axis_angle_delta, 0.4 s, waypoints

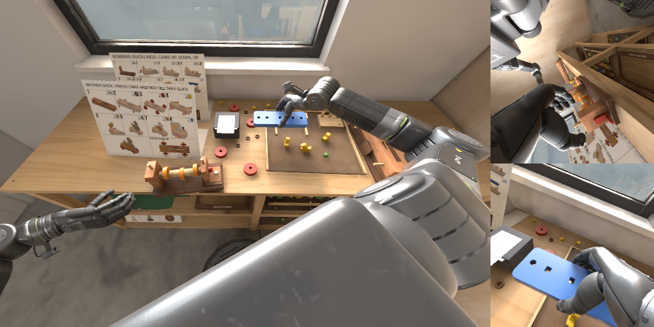R 471 -409 141, 15 31 -94, 89 -45 0, 74, tips 16 3 125, 21 93 125, 4 93 125, -12 92 121, -28 98 106. L 415 221 114, 70 -65 -31, 70 71 10, 59, tips 15 -10 124, 22 -84 125, 4 -84 125, -12 -85 122, -27 -86 109. Base. Head -27 55. Camera 63 -34 603, 49 -26 -83, -46 -89 1

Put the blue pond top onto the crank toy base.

right position: -0.4 9.8 3.8; rotation: 0.05 0.14 0.99 2.4; gripper: 6.0; thumb: 0.1 3.1 -0.3; index: 0.0 -1.6 0.1; middle: 0.0 -1.0 -0.1; ring: 0.0 -0.5 0.0; little: 0.0 0.0 0.0
left position: 0.0 0.0 0.0; gripper: 5.9; thumb: 0.0 -0.1 0.1; index: 0.0 0.1 0.0; middle: 0.0 0.0 0.0; ring: 0.0 0.0 0.0; little: 0.0 0.0 0.0
base: 0.0 0.0 0.0
head: -0.1 0.0
